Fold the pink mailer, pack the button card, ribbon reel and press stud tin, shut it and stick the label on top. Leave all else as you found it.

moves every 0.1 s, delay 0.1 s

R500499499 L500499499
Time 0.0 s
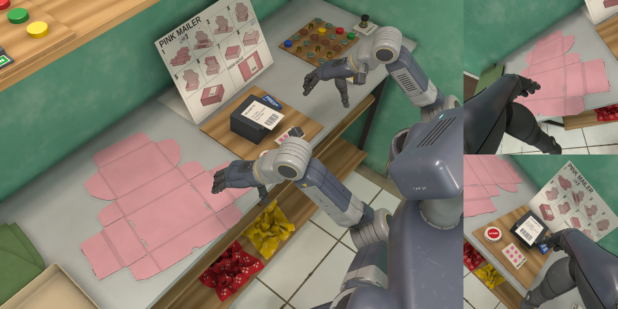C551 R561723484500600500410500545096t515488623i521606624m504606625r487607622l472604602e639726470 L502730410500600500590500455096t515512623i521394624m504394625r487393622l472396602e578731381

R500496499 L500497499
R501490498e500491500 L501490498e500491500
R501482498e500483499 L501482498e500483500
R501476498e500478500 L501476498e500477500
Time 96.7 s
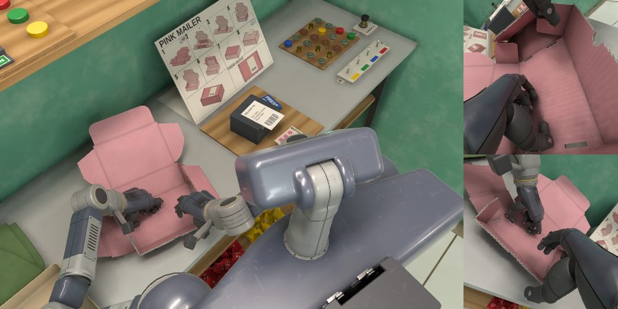C551 R470756402490599510432486572068t515505624i524588625m506588625r490540566l479539560e539730438 L434779418500600501428501430025t516480606i516424606m506457574r490460566l478461560e411730326

L498511497t501502501i500502502
hold
Lt501503501
Lt501503502
R499499500 Li500502503
Lt501503502
Li500502503
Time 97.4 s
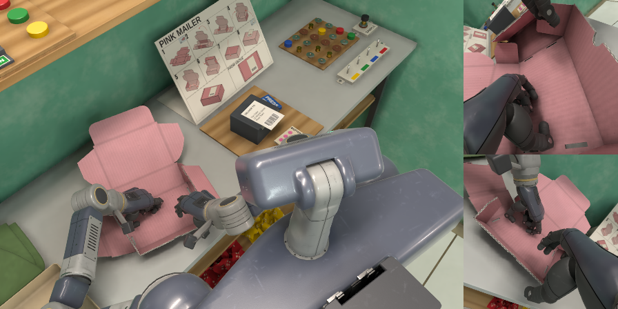C551 R470756403490599510432486572068t515505624i524588625m506588625r490540566l479539560e539730438 L434779418500600501428501430025t516481606i516424607m506457574r490460566l478461560e411730326

Lt501503502
hold
R499503500 Lt501503502
R498523503e510505500
R496541506500500499500e517509499
R493533512497500497500e515506500 Lt501504502
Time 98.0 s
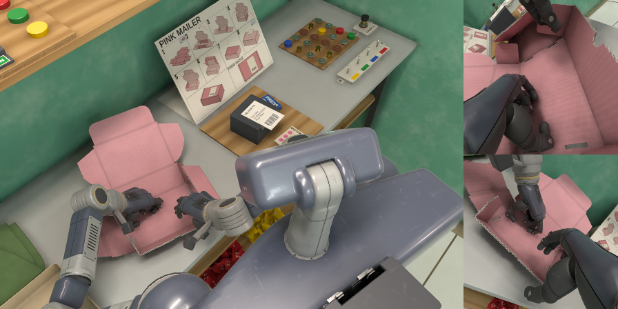C551 R469760403490599510432486572068t515505624i524588625m506588625r490540566l479539560e541731438 L434779418500600501428501430025t516481606i516425607m506457574r490460566l478461560e411730325

R491515516494500495500e510499503
R490503516493500494500
R491497514492500493500
R492496512492500492500
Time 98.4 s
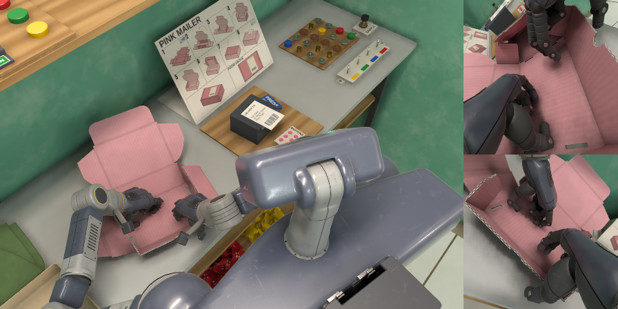C551 R466769409497600503431496573068t515505624i524588625m506588625r490540566l479539560e545731439 L434779418500600501428501430025t516481607i516425607m506457574r490460566l478461560e411730325

R492496511492500492500 Li499501503
R493497510492500492500t500501500
R494499510492500493500
R494499509492500493500t500503500
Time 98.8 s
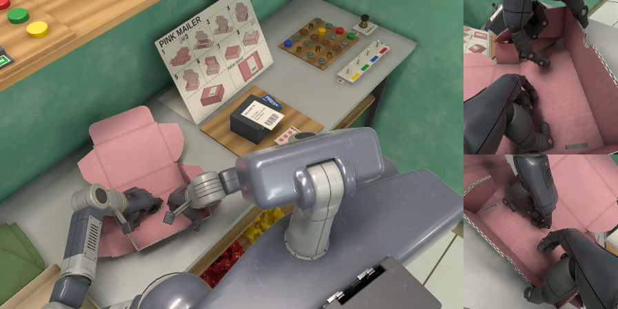C551 R464768414510599490432514572069t515503624i524588625m506588625r490540566l479539560e543729440 L434779418500600501428501430025t516481607i516425608m506457574r490460566l478461560e411730326

R494500509492500492500t500504501 Lt501504501
R494504508490500490500e489492501 Li499500502
R494507507489500489500t500504501
R496508505493500493500t501505501
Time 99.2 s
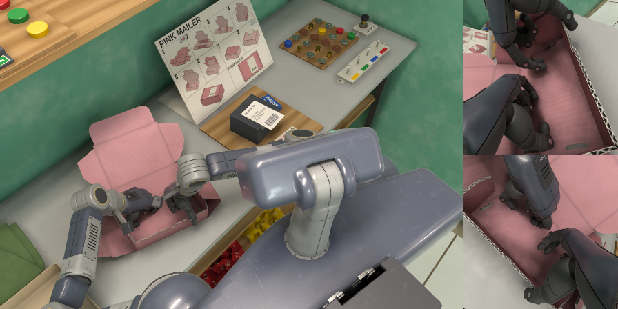C551 R462768417523595477435532568070t515503624i524588625m506588625r490540566l479539560e539726440 L434779418501600501428501430025t516481607i516425608m506457574r490460566l478461560e411730325

R498509503t501507501
R502512500500501500500t501508500
R505515499500501500500t501505500i500499500m500499500 L497509496t502505501
R505515499t500508501i500497501m500497500r500500499l500500499 L498490498498501500500
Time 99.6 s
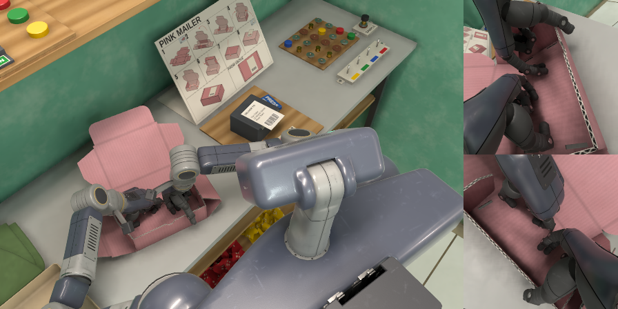C551 R461770418527592471437540566071t515501624i524587625m506588625r490540566l479539560e538726439 L434779418500600502428501430025t516481607i516425608m506457574r490460566l478461560e411730325

R505515498t500511501i499496501m500496500r500500497l500500497 L499469500498503500500
Rt499509501i500498501m500498500 L497453502498505498500t499499499i500500499e489476510
Rt500508501i500500501r500500497 L491453499496507496500t498497499i500500498e489473514
Rt500506501i500501500m500502500r500500497l500500498 L482465495494509494500t498496499e493477516
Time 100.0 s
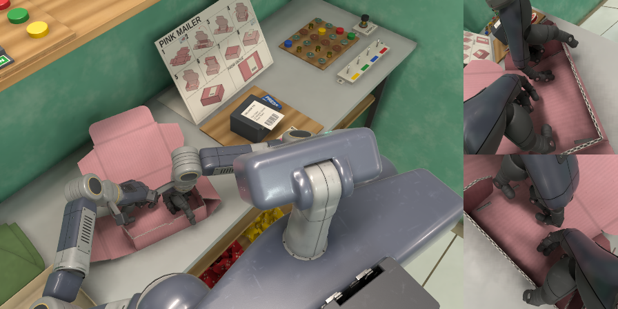C551 R460771418525593472436538567069t515500624i523584625m506584625r490540564l479539557e539727439 L433767418501600499425500434029t518485608i516425609m506457574r490460566l478461560e408724328

Rt500505501i500502500r500501498l500501498 L475480491492511491500i500500499e497482518
Rl500501499 L471490490491512490500t500499500
Rt500505501m500502501r500500501l500500501 L471495491491512490500
R506513497t500505501 L474499498492509492500
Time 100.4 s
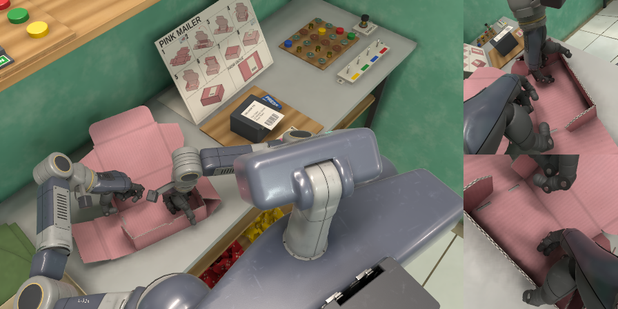C551 R461771418525593472436537567070t515499624i524585624m506585625r490541561l478540555e539727439 L423756414513598487416504446026t516482607i516425608m506457574r490460566l478461560e406715335

Rr500500502l501499502 L477503505494506495500
Rt500505501i500502501 L481504508495505496500
Rr500500502 L489502505
Rt500506501
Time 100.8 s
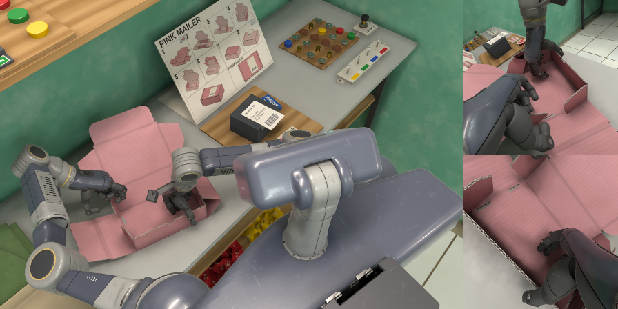C551 R461771418525593472436537567072t515498624i524584624m506585625r491541563l479539557e539727439 L413757414521595476411508456026t516482607i516425608m506457574r490460566l478461560e411709351

Rt500507501r499500500
Rt500508501i500502501m500502500
Rt500508501i500501501m500501500r500500498l500500499
hold
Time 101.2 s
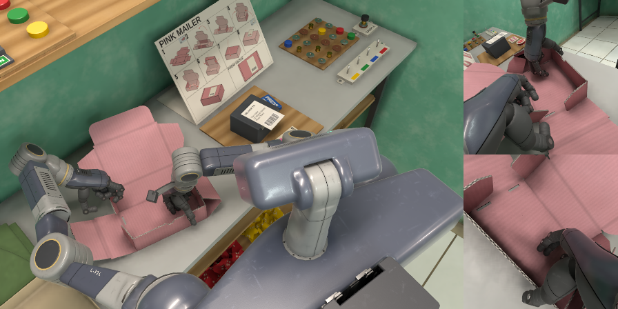C551 R461771418525593472436537567071t516499624i524585625m506585625r490540563l479539557e539727439 L412757415521595475411508456026t516482607i516425608m506457574r490460566l478461560e411708353

Rl500501499 L501501500
hold
Ri500502501 L500501500
Rt500506501m500502501
hold
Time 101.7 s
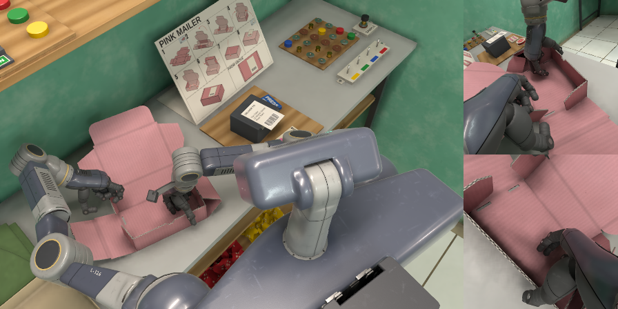C551 R461771418525593472436537567071t516499624i524584625m506585625r490540562l479540556e539727439 L411757415521595475411508456026t516482607i516425608m506457574r490460566l478461560e411708353

hold
Rm500502500r500500501 L501503500
L502507499
L502511499
L501511499
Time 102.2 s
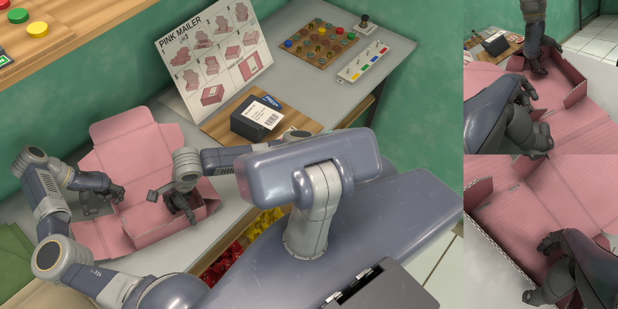C551 R461771418525593472436537567071t516498624i524584625m506585625r490540563l479540556e539727439 L412759414521595475411508456026t516482607i516425608m506457574r490460566l478461560e412709352

Rt500507501m500501500r500500499 L501510499
Ri500501500 L502509499
L503508497504501502500
L505507493508500506500e487511468
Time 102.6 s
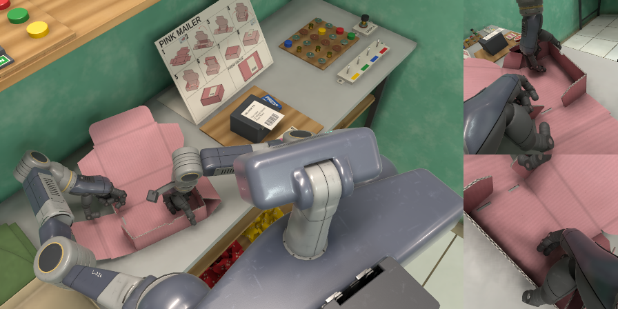C551 R461771418525593472436537567071t516499624i524585625m506585625r490540562l479540556e539727439 L412763414520595476410508456026t516482607i516425608m506457574r490460566l478461560e412711352

L507508490510500508500r500499501e486514460
L509509490511500507500e491516462
L509509491509500506500
L508509491505500504500
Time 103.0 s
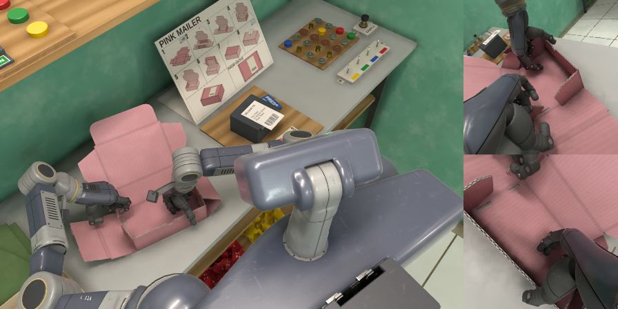C551 R461771418525593472436537567071t516499624i524585624m506586625r490540562l479540556e539727439 L415765411510599493410506457026t516482607i516425608m506457574r490460565l478461560e407717337

L507509491502500501500
L507509490
L506510490r499500501
L506511490
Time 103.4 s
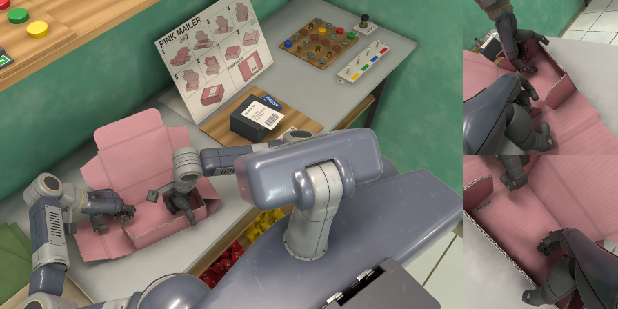C551 R461771418525593472436537567071t516499624i524585624m506586624r490540562l479540556e539727439 L418767407508600498409506458026t516482607i516425608m506457574r490460566l478461560e407721328

L506512491r500500502
L505512492
L504510495
L503508499
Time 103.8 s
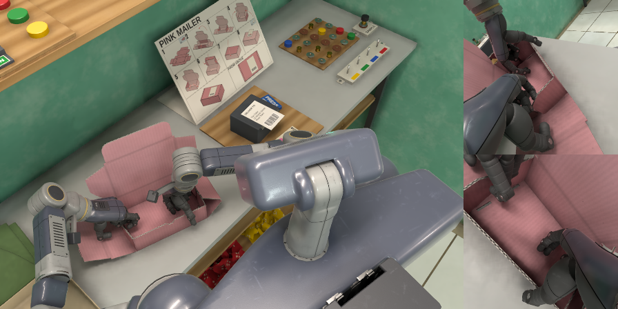C551 R461771418525593472436537567071t516499624i524585624m506586624r490540562l479540556e539727439 L420770403508600498409506458026t516482607i516425608m506457574r490460566l478461560e408725323

L503508501
L503508502
L502508501
Lm500499502
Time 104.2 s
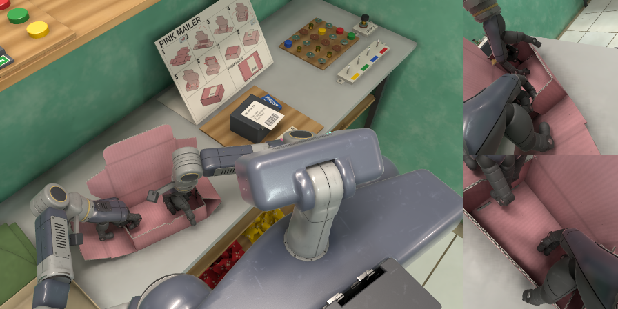C551 R461771418525593472436537567070t516500624i524585624m506586624r490540562l479540556e539727439 L421771403508600498409507458026t516482607i516425608m506457573r490460566l478461560e408726323

Ri500501501 L500508500
hold
Rt499504501i500502501 Lr500499500
Rr500500501l500499501 Lm499500502
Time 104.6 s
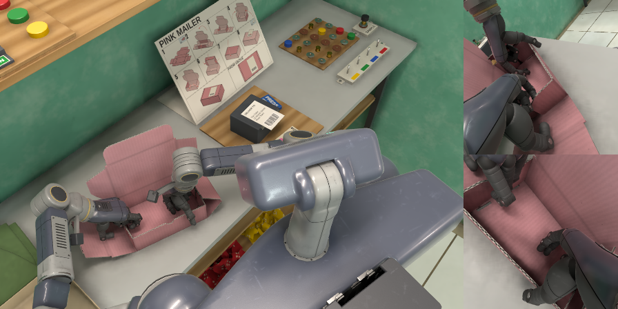C551 R461771418525593472436537567070t516500624i524585625m506585625r490540562l479540556e539727439 L421771404508600499409507458026t516482607i516425608m506456573r490460566l478461560e408726323

R506508498m500502501
R506498500t500502500i500506501m500506501r500500502 Lm500500503
R506483500t500497500i499507501m500509501r500500502l500500502 Lm500500503r501500501
R505462499499499499500t500495500i500510500m500509500e494481508 L500508499497499501500
R506453498502496502500r500500502e497477510 L499509499498499502500r501501501e499497500
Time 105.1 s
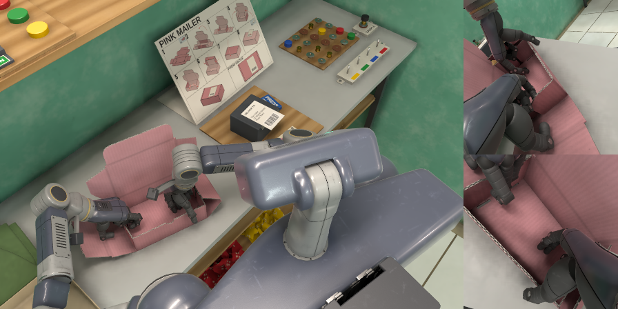C551 R462767418527592471437540567074t515501625i524590626m506591626r491540564l478539558e538726440 L422771404508600499409507459026t516482607i516425608m506457574r490459566l478461560e408726323

R509460501505492506500e509484510 L498509499500499504500
R511470505506489510500i500501500l501500501 L498509500502499506500
R511479508507488511500m500501500 L499510501503499506500
R512485509507488511500 L499510501503499506500m500499502r500500501
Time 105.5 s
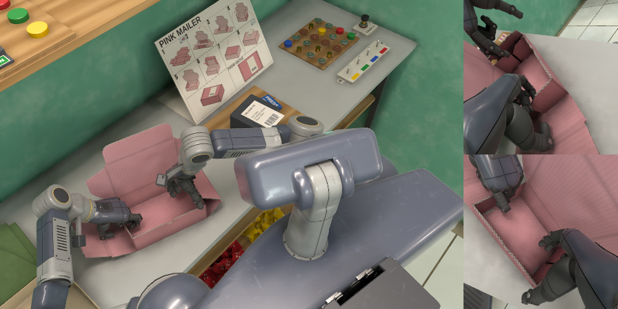C551 R466750419521596480427529561085t515497625i524597625m506597625r491540566l479539559e542719444 L421771404503600503409504458026t516482607i516425608m506457574r490460566l478461560e408725321

R511489509507487511500 L498510500503499506500
R510491509506487511500 L498509500502499505500
R509493508505487511500
R508493508504487512500e536511495
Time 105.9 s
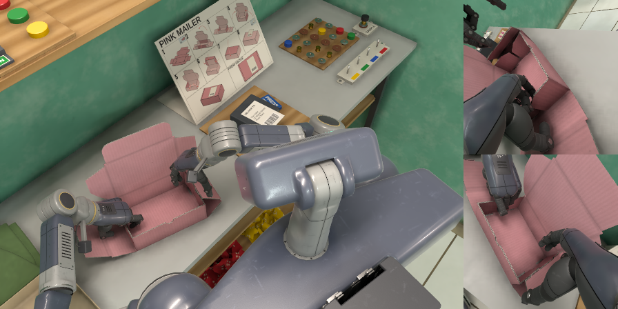C551 R470744424507600493413509548085t515497625i524597625m506597625r491540566l479539560e555721446 L421771405495599511409500458026t516482607i516425608m506456574r490460566l478461560e408727317

R507494508503486512500e536512492 Lm500500502r500499501
R506495508503486512500
R505496508502486512500
R504497507501486511500
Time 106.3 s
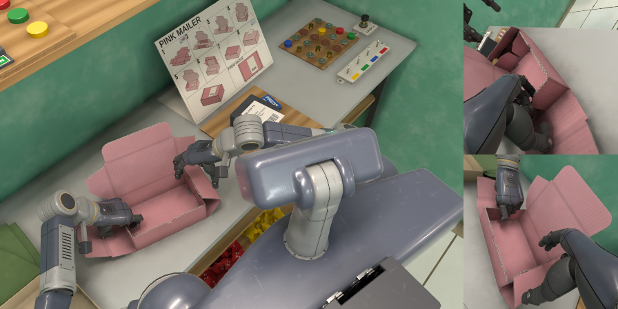C551 R472741428489599498405490528085t515497625i524597625m506597625r491540566l479539560e571726442 L421771405495599511409500457026t516482607i516425608m506456574r490460566l478461560e408727317

R503498507501486511500
R503498508500485511500
R503498508500485511500
R502498507500485511500 Lm500501502r499500501
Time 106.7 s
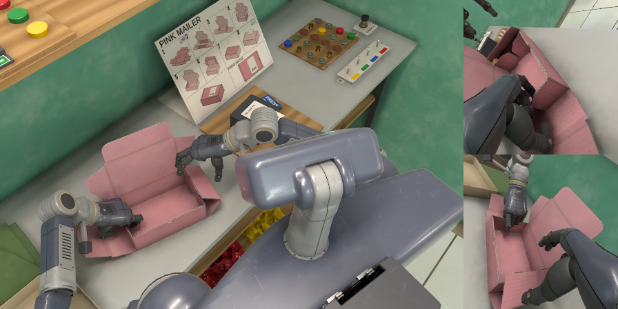C551 R473740431473596495404473506085t515497625i524597625m506597625r491540566l479539560e581733435 L421771405495599511409500457026t516482607i516425608m506456574r490460566l478461560e408727317

R501499507499485511500
R501500508499485511500
R501501507499485511500
R501501506499485511500
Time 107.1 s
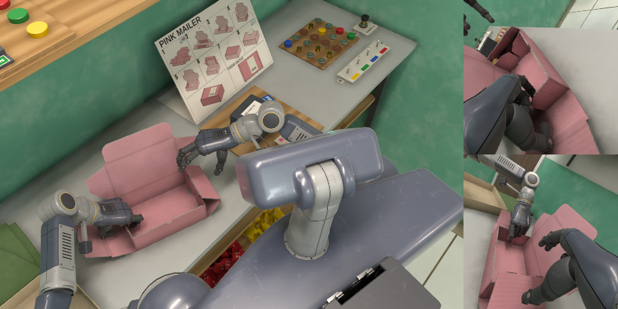C551 R474739434459590486411457485085t515497625i524597625m506597625r491540566l479539560e584739430 L421771405495599511410500457026t516482607i516425608m506457574r489460566l478461560e408727317

R501502506500485511500 Lr501500502
R501506507500486510500 Lm500499501
R500515506500487509500e490505498
R500517504500490507500
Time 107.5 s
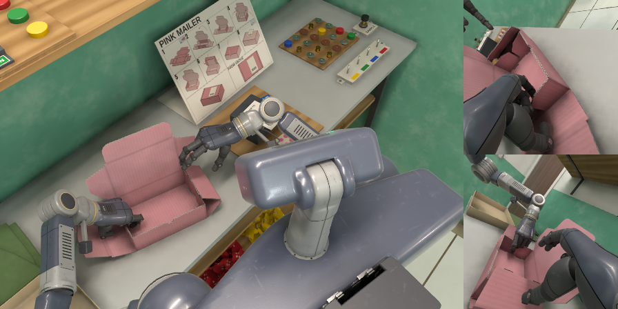C551 R474740437449582475425443467085t515497625i524597625m506597625r491540566l479539560e580743427 L421771405495599511409500457026t516482607i516425608m506457574r490460567l478461560e408727317

R500510501
Lr500499501
R499500500
Lm500500502r500499500
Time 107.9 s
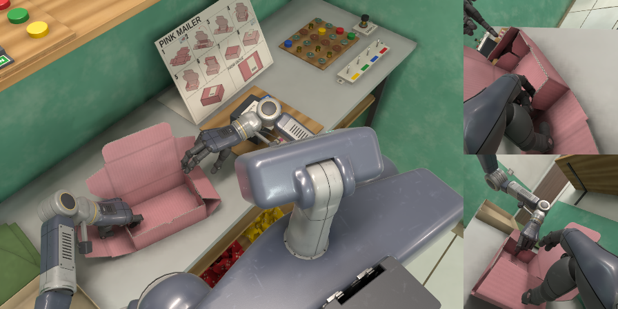C551 R474744438446579470432438461085t515497625i524597625m506597625r491540566l479539560e578744426 L421771405495599511409500458026t516482607i516425608m506457574r490460567l478461560e408727317

R500510500
R500530500
R499539500 Lr500501501
R498531500e498507493
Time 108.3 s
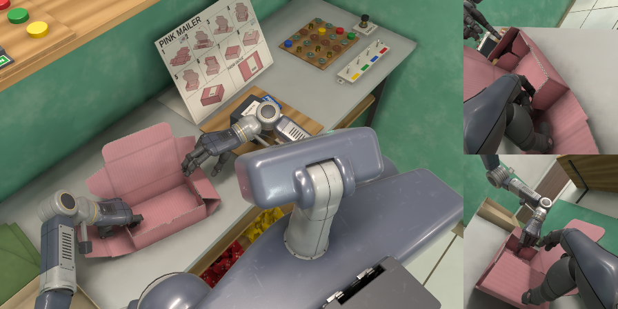C551 R474750438446579470431438461085t515497625i524597625m506597625r491540566l479539560e577747424 L421771405495599511409500458026t516482607i516425608m506457574r490459566l478461560e408727317

R495518498500500499500
R490508494501500498500
R487500492
R488494493 Lr501500500
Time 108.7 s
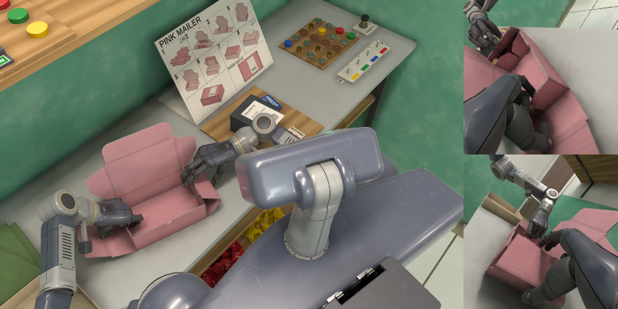C551 R472759437447579470431439461085t515497625i524597625m506597625r491540566l479539560e576749422 L421771405495599511409500457026t516482607i516425608m506457574r490460566l478461560e408727317

R490491494 Lm499500502
R490492494t499500500
R489494494
R489495494
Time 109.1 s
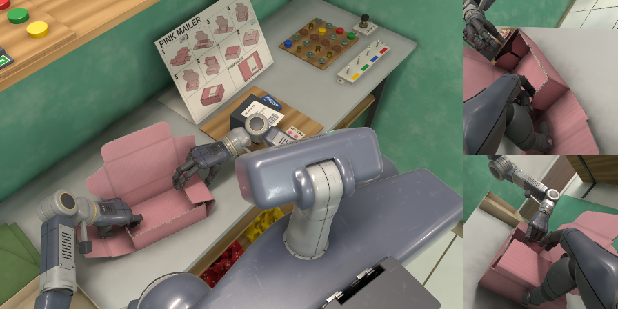C551 R467757434448580470431440461086t515496625i524597625m506597625r491540566l479539560e573748424 L421771405495599511410500457026t516482607i516425608m506457574r491460565l478461560e408727317

R490497494500500499500 Lr500499502
R491500494501500498500t500502500
R493502496502500497500t500503500 Lm500499501
R496501498
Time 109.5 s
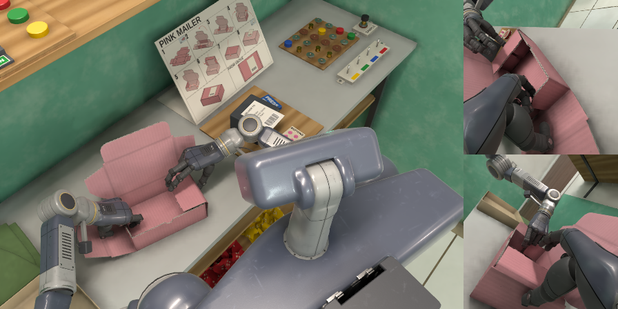C551 R463755431449581471430441460088t515494624i524597625m506597625r491540566l479539560e571747425 L421771405495599511410500457026t516482607i516425608m506457574r491460566l478461560e408727317

Rt500504500
Lm501499502
Lr499500502
Rt500505501i500498500m500498500
